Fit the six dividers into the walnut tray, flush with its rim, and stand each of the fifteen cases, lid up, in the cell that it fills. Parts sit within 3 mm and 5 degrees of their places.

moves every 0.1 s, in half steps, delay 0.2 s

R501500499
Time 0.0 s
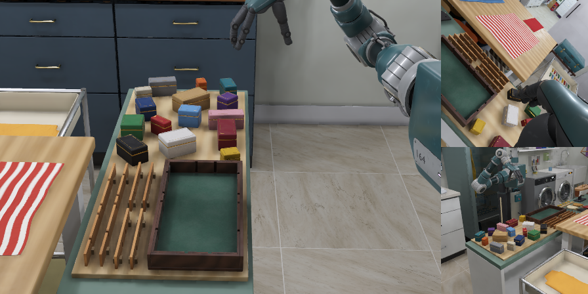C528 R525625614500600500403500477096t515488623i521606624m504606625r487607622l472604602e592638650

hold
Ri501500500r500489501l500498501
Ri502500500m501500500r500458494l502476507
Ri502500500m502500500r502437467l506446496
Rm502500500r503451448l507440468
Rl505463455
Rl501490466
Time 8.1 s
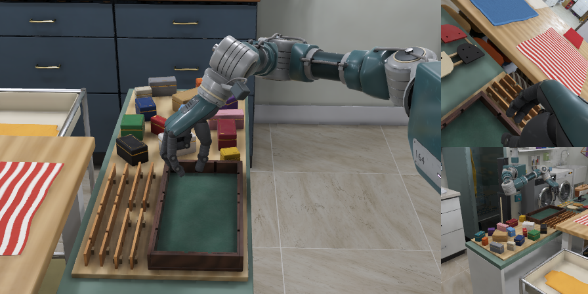C528 R485661538506600492403504476021t515528624i524565626m506565625r490540566l479539560e534639622

R499502493506500506500e497480500
R499502493506500506500e496482496
R499500496504500504500e497488497
R499500496503500503500e499488499
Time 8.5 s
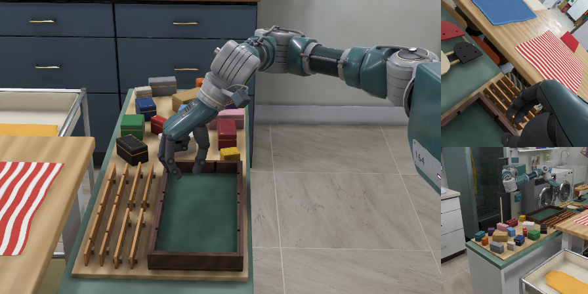C528 R484661536502600497403501477021t515528624i524565626m506565625r490540566l479539560e532633620

Re501492501
R501498499501500501500
hold
hold
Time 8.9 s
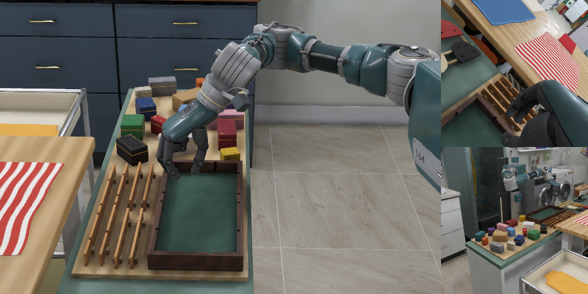C528 R483661536500600499403500477021t515528624i524565626m506565625r490540566l479539560e531630620

hold
B500500497
B501502485
B502504468
B504506450
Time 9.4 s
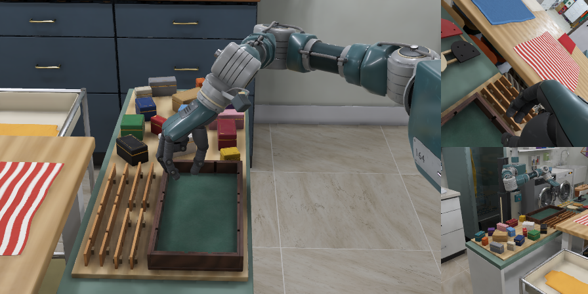C528 R483661537500600500403500477021t515528624i524565626m506565625r490540566l479539560e531630620

B505508440
B505508437
B504507443
B503505455
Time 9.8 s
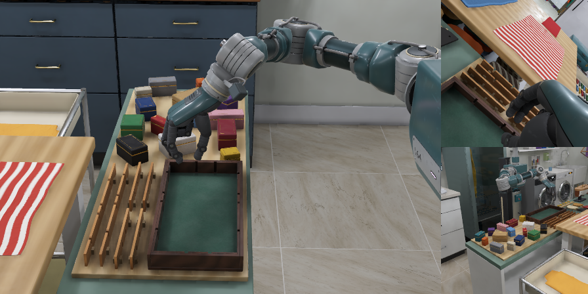C528 R484661554500600500400500492021t515528624i524565626m506565625r490540566l479539560e543630628

B502504472
B501502489
R501500496
hold
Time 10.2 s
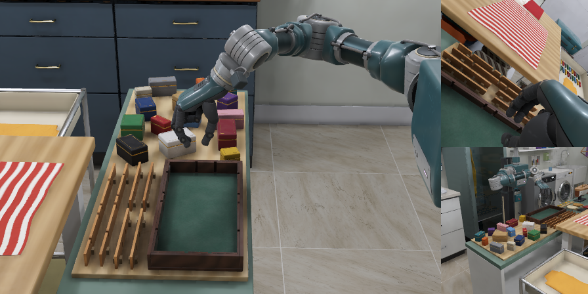C528 R488661568500600499400500504021t515528624i524565626m506565625r490540566l479539560e557630635

hold
hold
R463498489500500503500
R421498481501500504500
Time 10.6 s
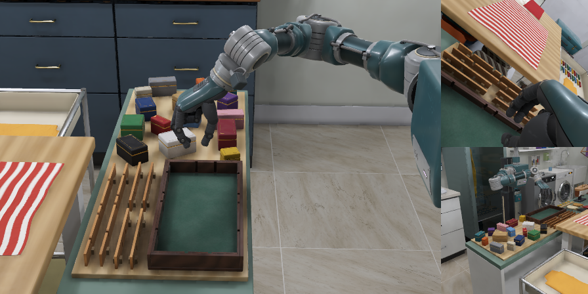C528 R487661567500600500400500503021t515528624i524565626m506565625r490540566l479539560e556630635

R391500474501500504500
R381500473501502507500
R378506475501502510500e442500440
R381516475501500510500
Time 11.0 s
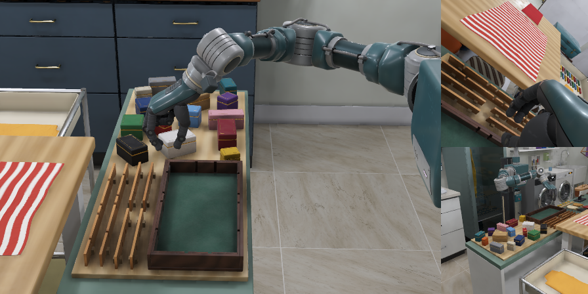C528 R470662564498600500400498504021t515528624i524565626m506565625r490540566l479539560e548631628

R390538478500500508500
R404566478500502508500
R431594485
R457606489500500506500e487546465
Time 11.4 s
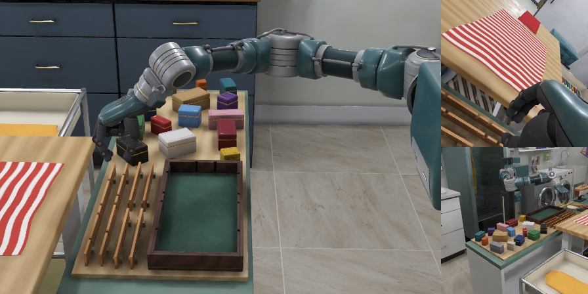C528 R445668559494600500400494504021t515528624i524565626m506565625r490540566l479539560e536633614

R480596494e497540480
R494574497
R501542499
hold
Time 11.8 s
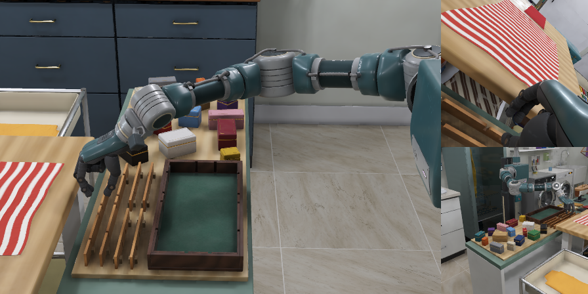C528 R436688558491600500400491505021t515528624i524565626m506565625r490540566l479539560e532641606

hold
hold
R503516497t500503500i500497500m500497500
R504530496t500505500i500495500m500495500
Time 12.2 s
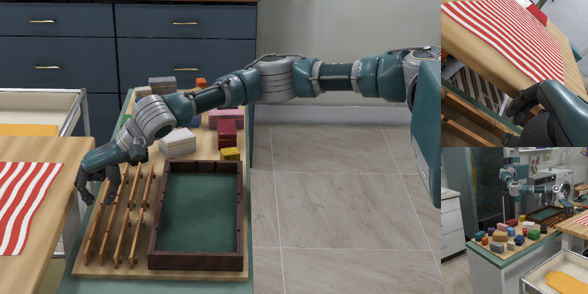C528 R436691558491600500401491505021t515528624i524565626m506565625r490540566l479539560e533644606

R504532496t500505500i500494500m500495500
R503520497t500505500i500494500m500495500
R503512497t500505500i500494500m500495500
R503506497t500505500i500494500m500495500
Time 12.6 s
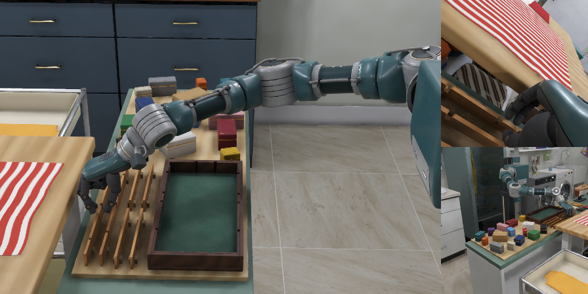C528 R436697557491600500401491505011t515533624i524560626m506560626r490540566l479539560e533646605

Rt500505500i500494500m500494500
Rt500505500i500497500m500497500
Rt501507498i499495498m500497498l500500499
Rt501514494i498492496m500494495r500500497l500500498
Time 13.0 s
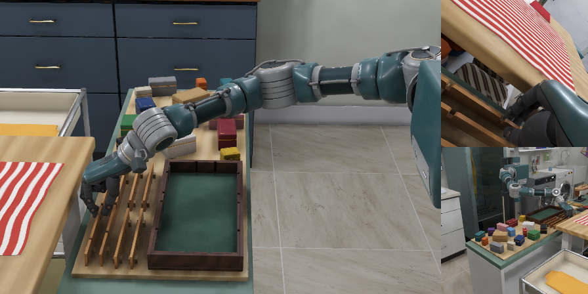C528 R436698557491600500401491505002t515538625i524555627m506555626r490540566l479539560e533647605

Rt502520491i497489495m499490494l500500497
Rm499491495r500500497
Ri497489496m499490496r500500497l501501497
Rr500500497
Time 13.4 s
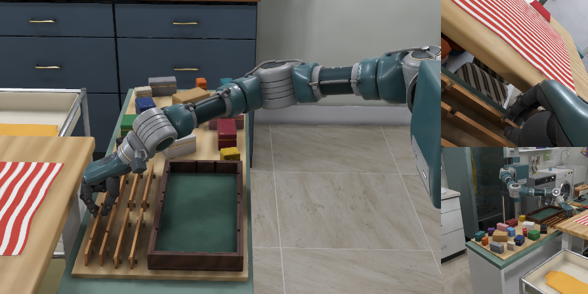C528 R436698557491600500401491505000t515539624i524554626m506554625r490540563l479539557e533647605

Rr500500497l501501498
R503496497r500500497l500500498
hold
Rr499501498l500500498
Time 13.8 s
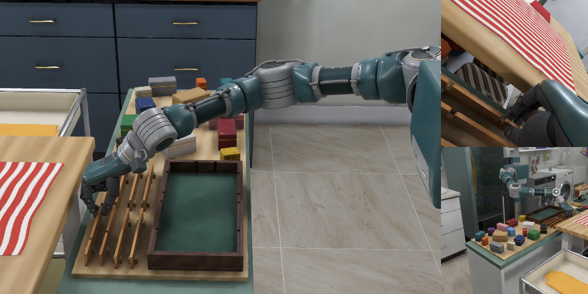C528 R436698557491600500401491505000t515539624i524554626m506554625r491540560l479540554e533647605

hold
hold
Rr500501499l501499502
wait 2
Rl501499501
hold
R504498499
hold
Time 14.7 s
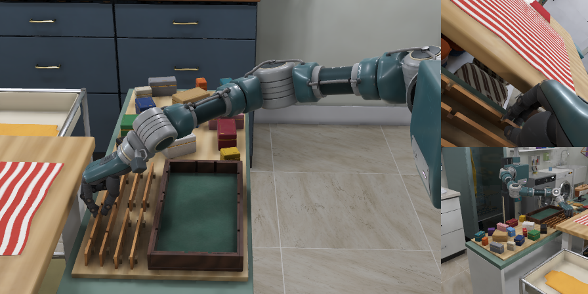C528 R436698557491600500401491505000t515539624i524554626m506554625r490541557l479539554e533647605

hold
hold
R504494499
R504486499
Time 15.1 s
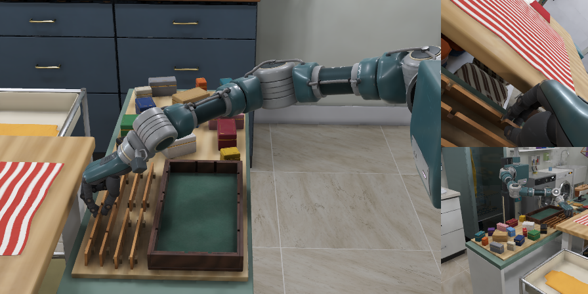C528 R437698557491600500401491505000t515539624i524554626m506554626r490541557l479538554e533647605

R503476497
R503466497
R501456499
R503448500500498500500
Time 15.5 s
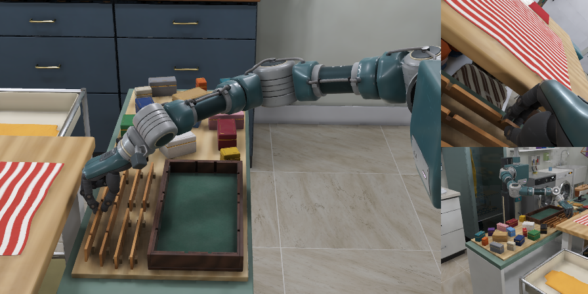C528 R437695557491600500401491505000t515539624i524554626m506554626r490541557l479538554e533646605

R511442500500490500500e502470516
R525442500501478499500
R547452498500462500500
R569468498500448500500
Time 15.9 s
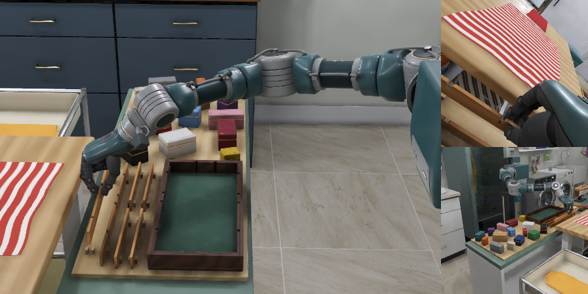C528 R438684557491600500400491500000t515539624i524554626m506554626r490541557l479538554e533642608

R588486502500434500500
R596494502499422499500
R600500504499418499500
R599500505499416499500
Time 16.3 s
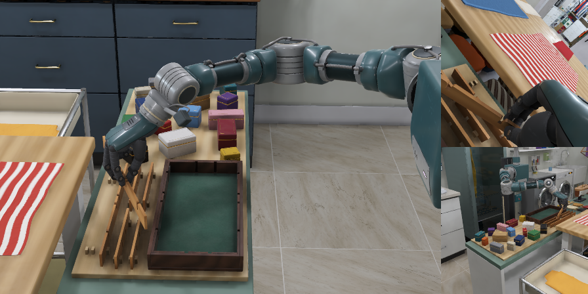C528 R453678557491600497409491459000t515539624i524554626m506554626r490541557l479538554e541639620

R595500506500416500500
R589500506500416500500
R582502508500416497500e510506507
R571500508500416497500
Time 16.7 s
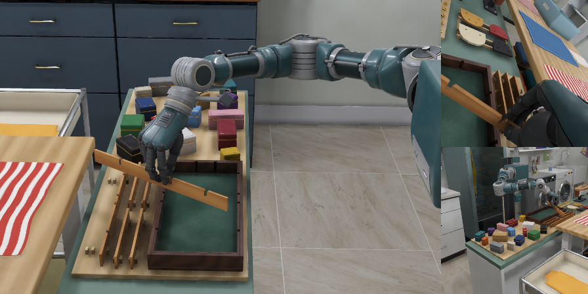C528 R474678559494600493449491414000t515539624i524554626m506554626r490541557l479538554e552641630

R555500510500416497500
R543502511500416497500
R526502511500416497500
R511500508500416500500e443496444
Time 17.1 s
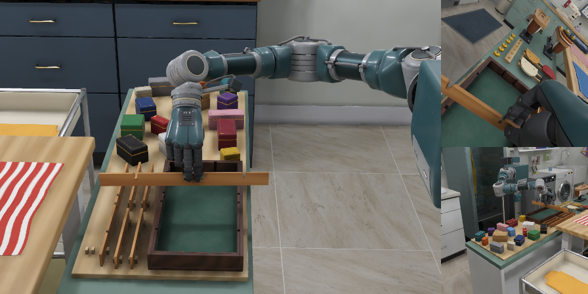C528 R487678561500600491508491401000t515539624i524554626m506554626r490541557l479538554e552642630

R501500507501414499500e437488433
R494498509501414499500
R490500507501416499500e440462427
R490502504503418500500e444434431
